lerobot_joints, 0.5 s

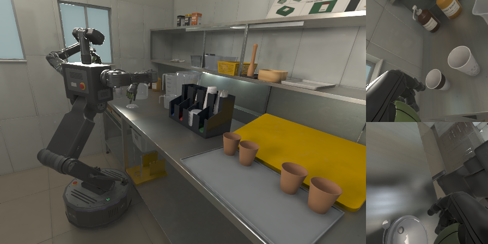R joints 90 17 -98 81 123 -103 -137, 388 -60 56, -7 14 -99, -94 -35 2, 55, tips 15 -1 124, 15 94 126, 6 43 74, -10 40 66, -21 39 59. L joints 128 74 -100 93 85 -81 10, 487 451 297, 3 17 -99, -100 9 -1, 69, tips 15 12 123, 15 -101 125, 6 -43 74, -9 -41 66, -21 -39 59. Torso joints 389. Base. Camera -902 -1153 512, 85 39 -36, 44 -90 6
{"right_j1.pos": 89.7, "right_j2.pos": 16.8, "right_j3.pos": -98.4, "right_j4.pos": 81.4, "right_j5.pos": 123.2, "right_j6.pos": -103.5, "right_j7.pos": -137.2, "right_grip.pos": 58, "right_thumb_x.pos": 15.0, "right_thumb_y.pos": -1.3, "right_thumb_z.pos": 124.3, "right_index_x.pos": 15.0, "right_index_y.pos": 94.3, "right_index_z.pos": 125.7, "right_middle_x.pos": 6.3, "right_middle_y.pos": 43.5, "right_middle_z.pos": 74.4, "right_ring_x.pos": -9.9, "right_ring_y.pos": 40.3, "right_ring_z.pos": 66.1, "right_little_x.pos": -21.0, "right_little_y.pos": 39.2, "right_little_z.pos": 59.4, "left_j1.pos": 128.1, "left_j2.pos": 73.9, "left_j3.pos": -100.0, "left_j4.pos": 93.4, "left_j5.pos": 84.8, "left_j6.pos": -81.2, "left_j7.pos": 10.2, "left_grip.pos": 72, "left_thumb_x.pos": 15.2, "left_thumb_y.pos": 11.8, "left_thumb_z.pos": 123.1, "left_index_x.pos": 15.1, "left_index_y.pos": -100.8, "left_index_z.pos": 125.2, "left_middle_x.pos": 6.0, "left_middle_y.pos": -43.4, "left_middle_z.pos": 73.9, "left_ring_x.pos": -9.4, "left_ring_y.pos": -40.6, "left_ring_z.pos": 65.7, "left_little_x.pos": -21.3, "left_little_y.pos": -38.9, "left_little_z.pos": 59.2, "t1.pos": 388.9, "forward.pos": 0.0, "left.pos": 0.0, "turn_left.pos": 0.0}

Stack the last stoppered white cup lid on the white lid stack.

{"right_j1.pos": 88.4, "right_j2.pos": 15.9, "right_j3.pos": -98.8, "right_j4.pos": 80.7, "right_j5.pos": 122.0, "right_j6.pos": -102.8, "right_j7.pos": -137.7, "right_grip.pos": 58, "right_thumb_x.pos": 14.9, "right_thumb_y.pos": -0.9, "right_thumb_z.pos": 123.8, "right_index_x.pos": 15.0, "right_index_y.pos": 94.5, "right_index_z.pos": 125.6, "right_middle_x.pos": 6.3, "right_middle_y.pos": 44.4, "right_middle_z.pos": 74.2, "right_ring_x.pos": -10.0, "right_ring_y.pos": 40.8, "right_ring_z.pos": 65.7, "right_little_x.pos": -20.7, "right_little_y.pos": 39.2, "right_little_z.pos": 59.4, "left_j1.pos": 128.1, "left_j2.pos": 73.9, "left_j3.pos": -100.0, "left_j4.pos": 93.4, "left_j5.pos": 84.9, "left_j6.pos": -81.2, "left_j7.pos": 10.2, "left_grip.pos": 72, "left_thumb_x.pos": 15.1, "left_thumb_y.pos": 12.0, "left_thumb_z.pos": 123.5, "left_index_x.pos": 15.0, "left_index_y.pos": -105.0, "left_index_z.pos": 123.5, "left_middle_x.pos": 6.0, "left_middle_y.pos": -43.7, "left_middle_z.pos": 73.7, "left_ring_x.pos": -9.5, "left_ring_y.pos": -39.8, "left_ring_z.pos": 65.2, "left_little_x.pos": -20.7, "left_little_y.pos": -39.1, "left_little_z.pos": 58.7, "t1.pos": 388.9, "forward.pos": 0.1, "left.pos": 0.0, "turn_left.pos": 0.0}
